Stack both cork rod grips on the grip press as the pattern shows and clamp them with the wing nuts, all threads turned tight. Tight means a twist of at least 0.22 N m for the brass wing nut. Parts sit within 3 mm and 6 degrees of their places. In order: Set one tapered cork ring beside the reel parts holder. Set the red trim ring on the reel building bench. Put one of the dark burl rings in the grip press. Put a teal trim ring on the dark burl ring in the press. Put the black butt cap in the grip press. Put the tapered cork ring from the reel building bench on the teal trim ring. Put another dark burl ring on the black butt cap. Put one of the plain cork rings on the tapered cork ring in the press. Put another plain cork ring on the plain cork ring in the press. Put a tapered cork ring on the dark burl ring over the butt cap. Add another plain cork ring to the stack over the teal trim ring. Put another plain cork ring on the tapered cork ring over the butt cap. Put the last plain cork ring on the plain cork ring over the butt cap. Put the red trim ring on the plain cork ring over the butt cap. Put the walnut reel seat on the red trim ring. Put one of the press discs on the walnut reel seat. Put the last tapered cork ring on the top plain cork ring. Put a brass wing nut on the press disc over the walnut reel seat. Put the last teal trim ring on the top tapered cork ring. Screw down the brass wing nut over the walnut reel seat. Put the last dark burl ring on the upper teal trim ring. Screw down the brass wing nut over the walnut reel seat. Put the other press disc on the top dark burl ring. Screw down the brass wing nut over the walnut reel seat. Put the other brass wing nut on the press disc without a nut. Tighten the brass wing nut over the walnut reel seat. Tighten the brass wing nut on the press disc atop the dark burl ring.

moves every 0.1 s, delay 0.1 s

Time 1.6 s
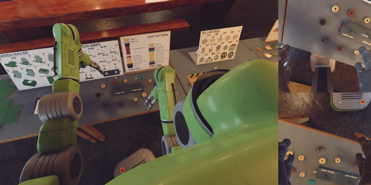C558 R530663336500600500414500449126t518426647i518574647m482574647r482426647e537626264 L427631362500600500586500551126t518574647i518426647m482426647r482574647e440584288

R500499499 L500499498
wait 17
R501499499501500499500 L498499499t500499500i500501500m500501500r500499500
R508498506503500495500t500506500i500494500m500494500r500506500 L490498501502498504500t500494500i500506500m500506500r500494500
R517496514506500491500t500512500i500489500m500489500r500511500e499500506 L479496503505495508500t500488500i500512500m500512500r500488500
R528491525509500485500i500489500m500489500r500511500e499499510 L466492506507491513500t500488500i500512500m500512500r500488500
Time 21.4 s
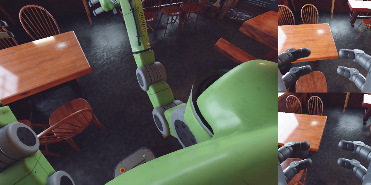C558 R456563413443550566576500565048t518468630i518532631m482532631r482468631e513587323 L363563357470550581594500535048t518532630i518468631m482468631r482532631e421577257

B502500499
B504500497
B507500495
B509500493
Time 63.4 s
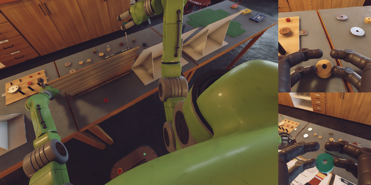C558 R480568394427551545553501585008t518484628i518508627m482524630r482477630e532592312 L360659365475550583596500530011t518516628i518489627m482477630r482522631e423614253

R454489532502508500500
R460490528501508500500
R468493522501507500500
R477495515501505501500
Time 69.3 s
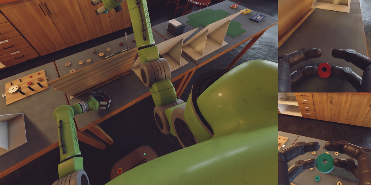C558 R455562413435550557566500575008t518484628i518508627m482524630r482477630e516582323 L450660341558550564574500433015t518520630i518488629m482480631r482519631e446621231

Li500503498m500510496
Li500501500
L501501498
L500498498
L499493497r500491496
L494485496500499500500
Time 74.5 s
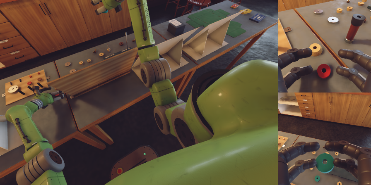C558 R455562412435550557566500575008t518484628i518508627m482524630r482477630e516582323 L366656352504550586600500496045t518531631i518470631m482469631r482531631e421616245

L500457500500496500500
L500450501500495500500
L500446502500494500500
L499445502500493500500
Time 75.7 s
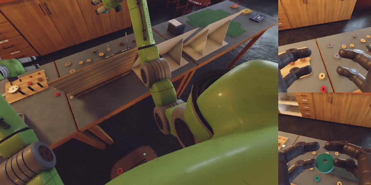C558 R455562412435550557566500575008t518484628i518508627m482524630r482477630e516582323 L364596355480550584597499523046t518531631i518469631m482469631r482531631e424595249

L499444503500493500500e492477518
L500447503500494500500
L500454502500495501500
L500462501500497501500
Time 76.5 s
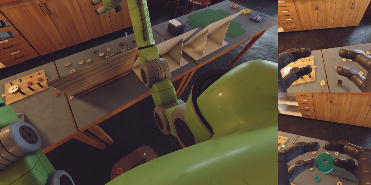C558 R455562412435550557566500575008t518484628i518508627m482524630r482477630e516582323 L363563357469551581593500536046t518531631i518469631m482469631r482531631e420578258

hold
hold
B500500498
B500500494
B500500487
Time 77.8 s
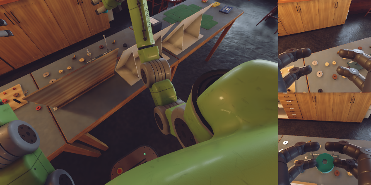C558 R455562412435550557566500575008t518484628i518508627m482524630r482477630e516582323 L363562357469551581593500536046t518531631i518469631m482469631r482531631e419578259

B499499430
B499500425
B499499421
B499499418
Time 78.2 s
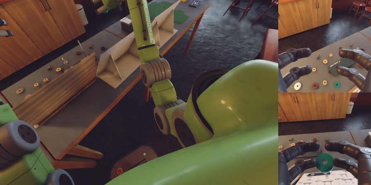C558 R455562412435550557566500575008t518484628i518508627m482524630r482477630e517582323 L363562357469551581593500536046t518531631i518469631m482469631r482531631e420578258

B499499415
B499499413
B499499411
B499499411
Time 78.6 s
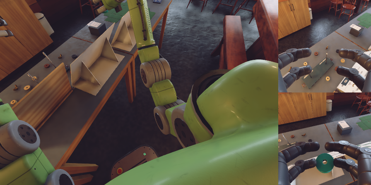C558 R455562412435550557566500575008t518484628i518508627m482524630r482477630e517582323 L363562357469551581593500536046t518531631i518469631m482469631r482531631e420578258

B499499410
B499499411
B499499411
B499499412
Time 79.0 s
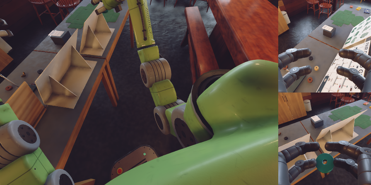C558 R455562412435550557566500575008t518484628i518508627m482524630r482477630e517582323 L363562357469551581593500536046t518531631i518469631m482469631r482531631e419578258

B499499415
B499499418
B499499421
B499499425
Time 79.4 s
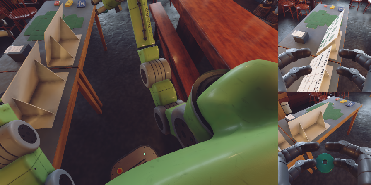C558 R455562412435550557566500575008t518484628i518508627m482524630r482477630e516582323 L363562357469551581593500536046t518531631i518469631m482469631r482531631e419578258

B499499429
B499499434
B499500440
B499500445
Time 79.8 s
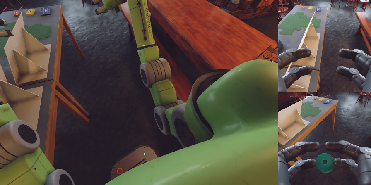C558 R455562412435550557566500575008t518484628i518508627m482524630r482477630e516582323 L363562357469551581593500536046t518531631i518469631m482469631r482531631e419578258

B499500451
B500499458
B500499465
B500499471
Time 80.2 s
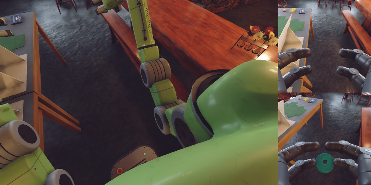C558 R455562412435550557566500575008t518484628i518508627m482524630r482477630e516582323 L363562357469551581593500536046t518531631i518469631m482469631r482531631e419578259

B499500478
B500500486
B500500494
B504500499
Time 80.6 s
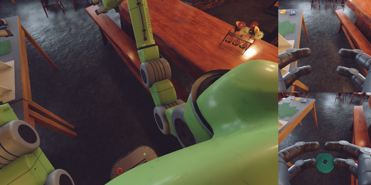C558 R455562412435550557566500575008t518484628i518508627m482524630r482477630e516582322 L363562357469551581593500536046t518531631i518469631m482469631r482531631e419578258

B512500500
B524500500
B534501500
B542501501
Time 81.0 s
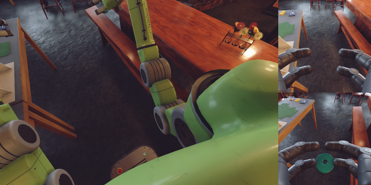C558 R455561413435549557566500575008t518484628i518508627m482524630r482477630e515583325 L362561358469550581593500536046t518531631i518469631m482469631r482531631e418578261

B547501500
B549500500
B548500500
B545500501
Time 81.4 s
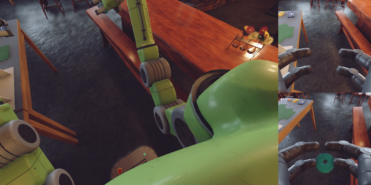C558 R455563412435550557566500575008t518484628i518508627m482524630r482477630e517582323 L363563358470551581593500536046t518531631i518469631m482469631r482531631e420578258

B539501500
B531501500
B521500500
B511500500
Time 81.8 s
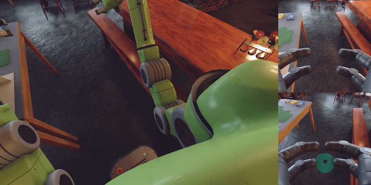C558 R455563412435550557566500575008t518484628i518508627m482524630r482477630e517582321 L363562357469551581593500536046t518531631i518469631m482469631r482531631e420578257

hold
hold
B501500500
hold
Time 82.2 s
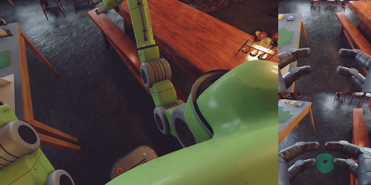C558 R456562412435550557566500575008t518484628i518508627m482524630r482477630e517583322 L363562357469550581593500536046t518531631i518469631m482469631r482531631e420578258

B503500500
B504500500
B505500500
B505500500
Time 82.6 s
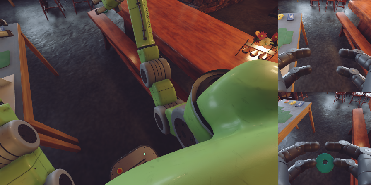C558 R455562412435550557566500575008t518484628i518508627m482524630r482477630e516582323 L363562358470551581593500536046t518531631i518469631m482469631r482531631e419578259

B505500500
L501499498 B506500500
B506500500
B507500500
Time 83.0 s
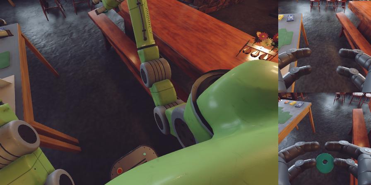C558 R455562412435550557566500575008t518484628i518508627m482524630r482477630e516582323 L363562357469550581593500536046t518531631i518469631m482469631r482531631e419578259

B508500500
B509500500
B509500500
B509500500
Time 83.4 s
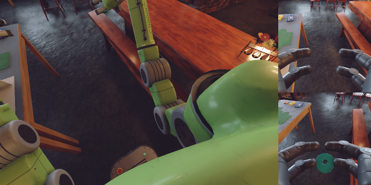C558 R455562412435550557566500575008t518484628i518508627m482524630r482477630e516582323 L363562357469551581593500536046t518531631i518469631m482469631r482531631e419578259

B509500501
B509500501
B510500500
B511500499
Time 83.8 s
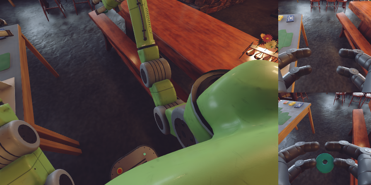C558 R455562412435550557566500575008t518484628i518508627m482524630r482477630e516582323 L363562357469551581593500536046t518531631i518469631m482469631r482531631e419578258

B511500500
B511500500
B511500500
B512501500
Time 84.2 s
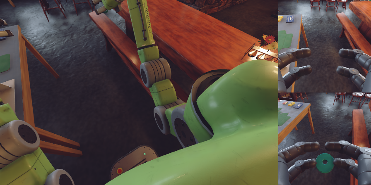C558 R455562412435550557566500575008t518484628i518508627m482524630r482477630e516582323 L363562357469551581593500536046t518531631i518469631m482469631r482531631e419578258

B512501500
B512500500
B511500500
B512500501
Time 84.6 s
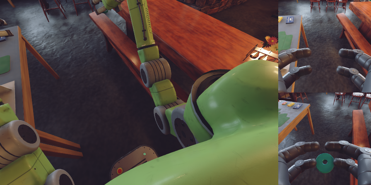C558 R455562412435550557566500575008t518484628i518508627m482524630r482477630e517582323 L363562357469551581593500536046t518531631i518469631m482469631r482531631e420578259

B512500500
B512500500
B511500500
B511500500
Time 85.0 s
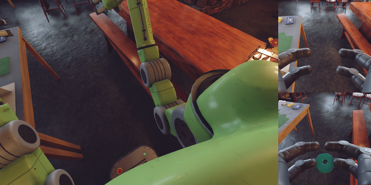C558 R455562412435550557566500575008t518484628i518508627m482524630r482477630e516582323 L363562357469551581593500536046t518531631i518469631m482469631r482531631e419578258

B511500500
B511500500
B511500500
B510500500
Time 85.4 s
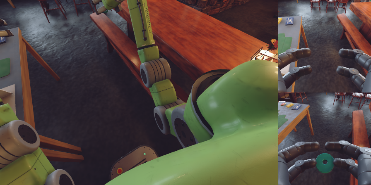C558 R455562412435550557566500575008t518484628i518508627m482524630r482477630e516582323 L363562357469551581593500536046t518531631i518469631m482469631r482531631e419578259

B510500500
B510500500
B510500500
B509500500
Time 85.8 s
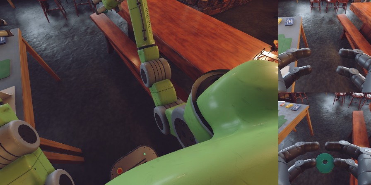C558 R455562412435550557566500575008t518484628i518508627m482524630r482477630e516582323 L363562357469551581593500536046t518531631i518469631m482469631r482531631e419578259

B508500500
B508501500
B507501500
B507500500
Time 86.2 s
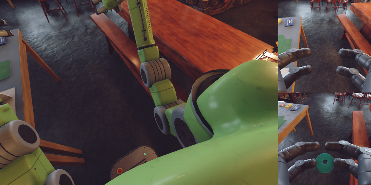C558 R455562412435550557566500575008t518484628i518508627m482524630r482477630e516582323 L363562357469551581593500536046t518531631i518469631m482469631r482531631e419578258

B506500500
B506500500
B505500500
B504500500
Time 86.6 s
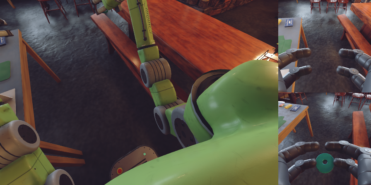C558 R455562412435550557566500575008t518484628i518508627m482524630r482477630e516582323 L363562357469551581593500536046t518531631i518469631m482469631r482531631e419578258

B504500500
B503500500
B503500500
hold
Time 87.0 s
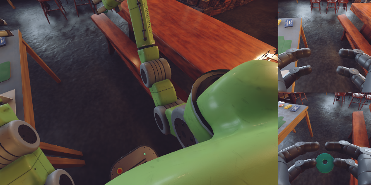C558 R455562412435550557566500575008t518484628i518508627m482524630r482477630e516582323 L363562357469551581593500536046t518531631i518469631m482469631r482531631e420578259

hold
B501500500
R501499498 B506500500
B515500500
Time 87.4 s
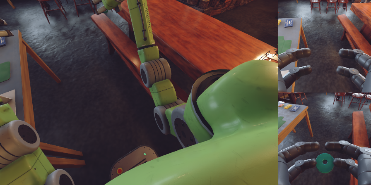C558 R455562412435550557566500575008t518484628i518508627m482524630r482477630e516582323 L363562357469551581593500536046t518531631i518469631m482469631r482531631e419578258

B527500501
B537500501
B544501500
B547501500
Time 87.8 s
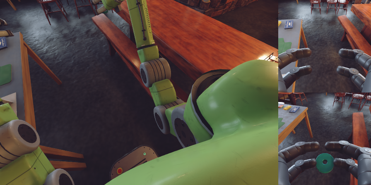C558 R455562413435550557566500575008t518484628i518508627m482524630r482477630e515583325 L362562358469550581593500536046t518531631i518469631m482469631r482531631e418578261

B547501500
B543500500
B538500500
B529500500
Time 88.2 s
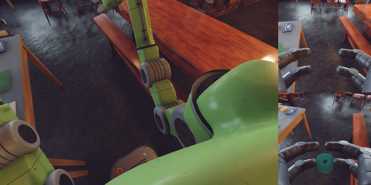C558 R455563412435550557566500575008t518484628i518508627m482524630r482477630e517582322 L363562357470551581593500536046t518531631i518469631m482469631r482531631e420578258

B519500500
hold
B502500500
hold
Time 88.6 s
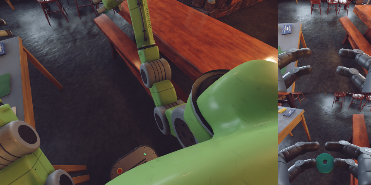C558 R456563411435550557566500575008t518484628i518508627m482524630r482477630e517582321 L363562357470551581593500536046t518531631i518469631m482469631r482531631e420578257

B501500500
B502500500
B504500500
B505500500
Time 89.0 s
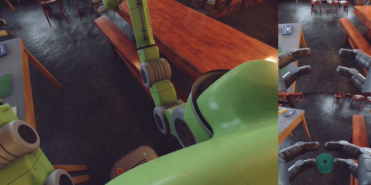C558 R455562412435550557566500575008t518484628i518508627m482524630r482477630e516583324 L363562358469550581593500536046t518531631i518469631m482469631r482531631e419578259

B505500500
B505500500
B505500500
B506500500
